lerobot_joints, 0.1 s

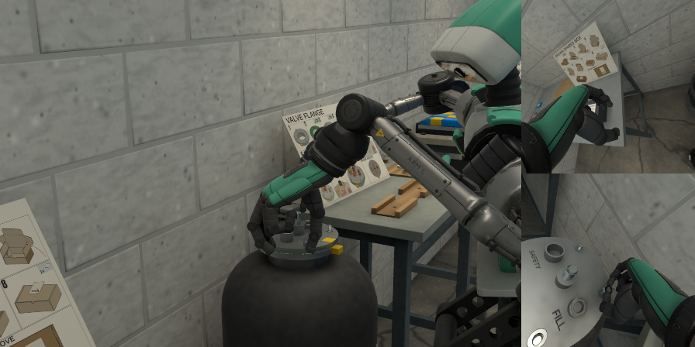R joints 115 65 -123 108 -109 39 -146, 536 -243 46, 0 0 -100, 94 33 0, 5, tips 18 32 106, 18 60 108, 6 44 66, -10 42 59, -22 41 53. L joints 135 114 -96 137 81 -90 31, 339 399 231, 0 -1 -100, -99 -17 1, 44, tips 15 -17 125, 24 -76 125, 6 -77 125, -10 -40 66, -22 -39 60. Torso joints 252. Base. Camera 90 1214 567, 33 -91 -26, -94 -33 -3
{"right_j1.pos": 114.8, "right_j2.pos": 64.7, "right_j3.pos": -123.3, "right_j4.pos": 108.4, "right_j5.pos": -108.9, "right_j6.pos": 38.6, "right_j7.pos": -145.9, "right_grip.pos": 5, "right_thumb_x.pos": 17.7, "right_thumb_y.pos": 32.2, "right_thumb_z.pos": 106.3, "right_index_x.pos": 18.5, "right_index_y.pos": 60.1, "right_index_z.pos": 107.9, "right_middle_x.pos": 6.4, "right_middle_y.pos": 43.9, "right_middle_z.pos": 65.7, "right_ring_x.pos": -9.7, "right_ring_y.pos": 41.7, "right_ring_z.pos": 59.2, "right_little_x.pos": -21.6, "right_little_y.pos": 40.9, "right_little_z.pos": 53.2, "left_j1.pos": 135.4, "left_j2.pos": 113.9, "left_j3.pos": -96.3, "left_j4.pos": 137.0, "left_j5.pos": 81.3, "left_j6.pos": -90.1, "left_j7.pos": 31.4, "left_grip.pos": 46, "left_thumb_x.pos": 15.1, "left_thumb_y.pos": -17.2, "left_thumb_z.pos": 124.5, "left_index_x.pos": 23.8, "left_index_y.pos": -76.1, "left_index_z.pos": 125.4, "left_middle_x.pos": 6.4, "left_middle_y.pos": -76.7, "left_middle_z.pos": 125.4, "left_ring_x.pos": -9.6, "left_ring_y.pos": -40.4, "left_ring_z.pos": 66.4, "left_little_x.pos": -21.7, "left_little_y.pos": -39.5, "left_little_z.pos": 59.6, "t1.pos": 251.7, "forward.pos": 0.0, "left.pos": 0.0, "turn_left.pos": 0.0}

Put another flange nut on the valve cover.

{"right_j1.pos": 113.9, "right_j2.pos": 64.8, "right_j3.pos": -123.5, "right_j4.pos": 108.4, "right_j5.pos": -110.5, "right_j6.pos": 38.0, "right_j7.pos": -144.5, "right_grip.pos": 2, "right_thumb_x.pos": 17.6, "right_thumb_y.pos": 33.4, "right_thumb_z.pos": 105.2, "right_index_x.pos": 19.0, "right_index_y.pos": 57.2, "right_index_z.pos": 106.4, "right_middle_x.pos": 6.4, "right_middle_y.pos": 43.9, "right_middle_z.pos": 65.8, "right_ring_x.pos": -9.8, "right_ring_y.pos": 42.4, "right_ring_z.pos": 58.5, "right_little_x.pos": -21.2, "right_little_y.pos": 41.0, "right_little_z.pos": 52.3, "left_j1.pos": 135.4, "left_j2.pos": 113.9, "left_j3.pos": -96.3, "left_j4.pos": 137.0, "left_j5.pos": 81.3, "left_j6.pos": -90.1, "left_j7.pos": 31.4, "left_grip.pos": 46, "left_thumb_x.pos": 15.1, "left_thumb_y.pos": -17.3, "left_thumb_z.pos": 124.5, "left_index_x.pos": 23.8, "left_index_y.pos": -76.1, "left_index_z.pos": 125.4, "left_middle_x.pos": 6.4, "left_middle_y.pos": -76.7, "left_middle_z.pos": 125.4, "left_ring_x.pos": -9.6, "left_ring_y.pos": -40.4, "left_ring_z.pos": 66.5, "left_little_x.pos": -21.3, "left_little_y.pos": -39.5, "left_little_z.pos": 58.9, "t1.pos": 251.7, "forward.pos": 0.0, "left.pos": 0.0, "turn_left.pos": 0.0}
